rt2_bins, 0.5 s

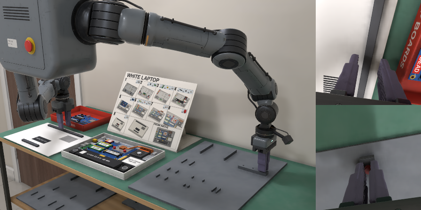R 512 -497 37, 0 0 -100, -100 -3 0, 10. L 345 433 43, 0 1 -100, 100 0 0, 32. Base. Camera -691 -1025 671, 73 62 -30, 64 -77 -2

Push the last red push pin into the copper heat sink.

0 125 133 146 128 128 128 254 128 128 128 128 128 128 168 128 128 128
